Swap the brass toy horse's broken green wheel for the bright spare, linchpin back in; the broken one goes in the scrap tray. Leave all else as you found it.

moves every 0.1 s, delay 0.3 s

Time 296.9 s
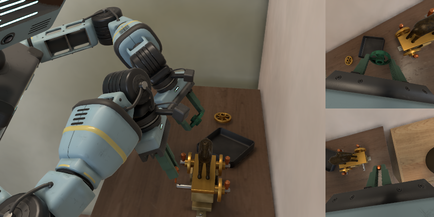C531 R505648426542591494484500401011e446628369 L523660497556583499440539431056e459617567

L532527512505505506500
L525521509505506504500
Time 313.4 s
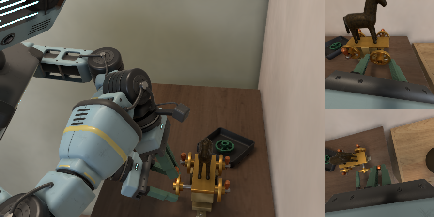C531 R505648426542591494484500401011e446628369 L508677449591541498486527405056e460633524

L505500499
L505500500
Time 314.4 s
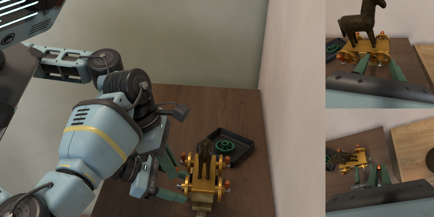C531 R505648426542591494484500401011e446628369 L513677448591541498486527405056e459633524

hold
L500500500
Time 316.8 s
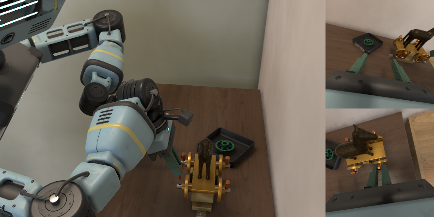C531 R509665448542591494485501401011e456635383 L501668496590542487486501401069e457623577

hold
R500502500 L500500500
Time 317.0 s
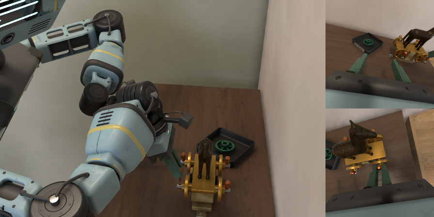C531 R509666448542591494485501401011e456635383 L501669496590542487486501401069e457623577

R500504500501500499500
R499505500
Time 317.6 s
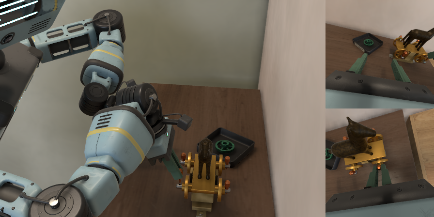C531 R508667448542590495485502401011e455636383 L501668496590542488486501401069e457623577

R500505500
R500505500
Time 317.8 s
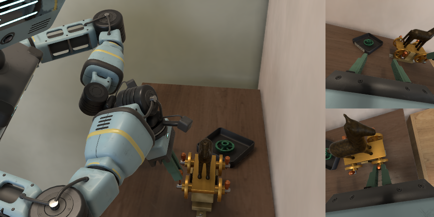C531 R508668448542591496485502401011e455636382 L501668496590542488486501401069e457623577

R500505500
R500505500
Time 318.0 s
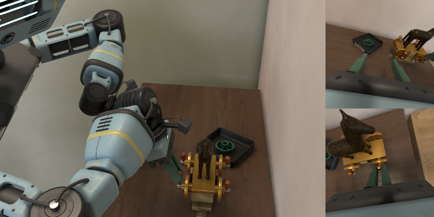C531 R509669448542591496485502401011e455637382 L501668496590542488486501401069e457623577

R500505500
R500503500
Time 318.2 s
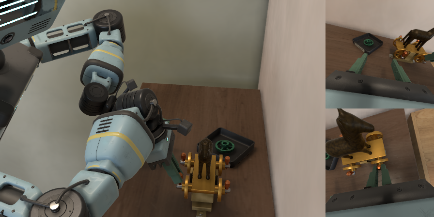C531 R509670448542591496485502401011e455637382 L501668496590542488486501401069e457623577

hold
hold
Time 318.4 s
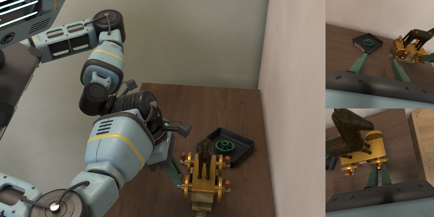C531 R509672448542591496485502401011e455638382 L501668496590542488486501401069e457623577

R500500500500500500519
hold
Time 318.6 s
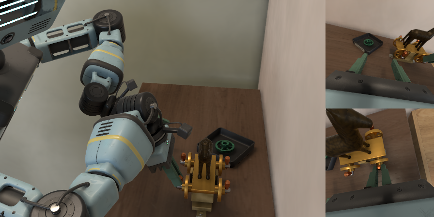C531 R509672448542591496485502401011e455638382 L501668496590542488486501401069e457623577

hold
hold
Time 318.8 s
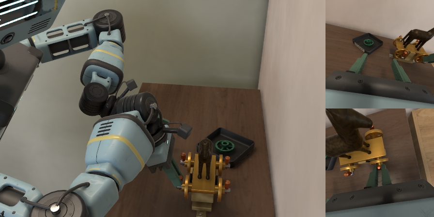C531 R509673448542591496485502401011e455638382 L501668496590542488486501401069e457623577

R499499500
R497494500
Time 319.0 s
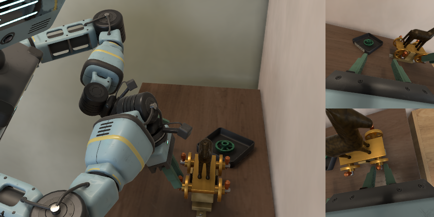C531 R509673448542591496485502401030e455638382 L501668496590542488486501401069e457623577

R495488500
R491479501
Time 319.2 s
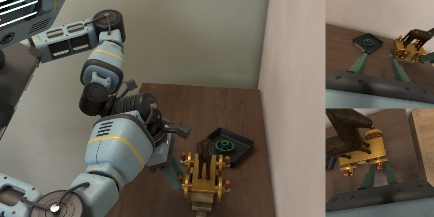C531 R509673448542591496485502401030e455638382 L501668496590542488486501401069e457623577

R486471501500500500540
R482463502500500500540e499478499
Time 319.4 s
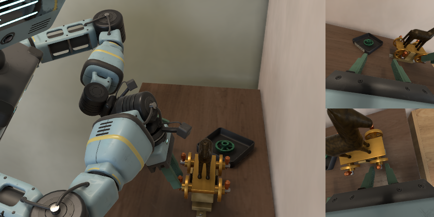C531 R508671448542591496485502401030e455638382 L501668496590542488486501401069e457623577

R481459501500500500540e497466499
R483463501499500500532e493459498
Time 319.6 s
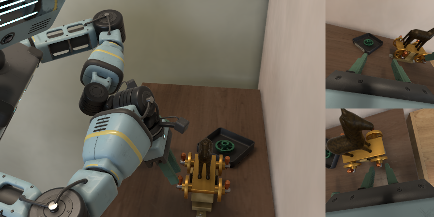C531 R506667448542591496485502401030e455636382 L501668496590542488486501401069e457623577

R486471501e494469499
R492485501e497486500
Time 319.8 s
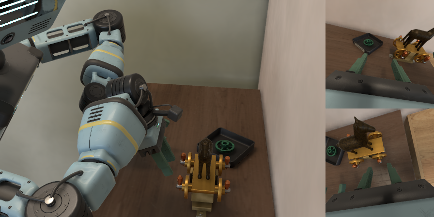C531 R502659449542590496485503401048e455631382 L501668496590542488486501401069e457623577

R498496500
hold
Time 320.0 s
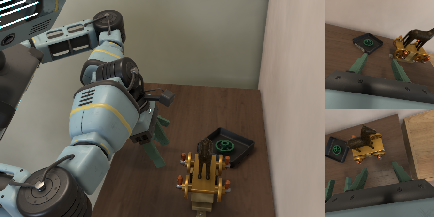C531 R498650449543590496485502401077e453622381 L501668496590542488486501401069e457623577

hold
hold
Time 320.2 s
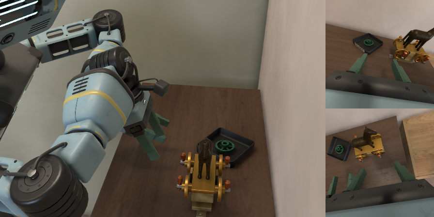C531 R496646449543590496485502401080e453619381 L501668496590542488486501401069e457623577

hold
hold
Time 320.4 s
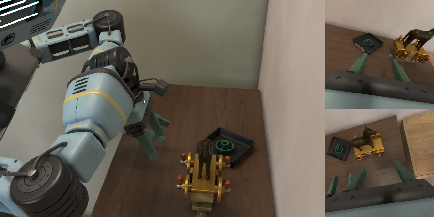C531 R496646449542590496485502401080e453619381 L501668496590542488486501401069e457623577

hold
hold
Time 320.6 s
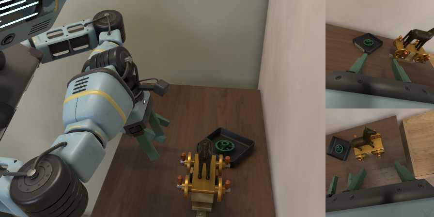C531 R496646449542590496485502401080e453619381 L501668496590542488486501401069e457623577

hold
hold
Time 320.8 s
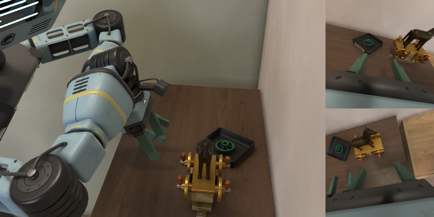C531 R496646449542590496485502401080e453619381 L501668496590542488486501401069e457623577

hold
hold
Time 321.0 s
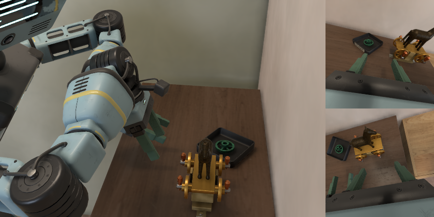C531 R496646449542590496485502401080e453619381 L501668496590542488486501401069e457623577

hold
hold
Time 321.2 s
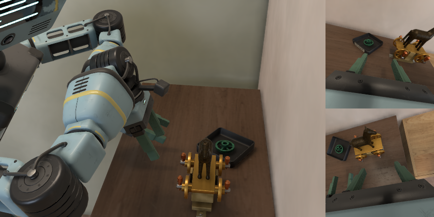C531 R496646449542590496485502401080e453619381 L501668496590542488486501401069e457623577

done
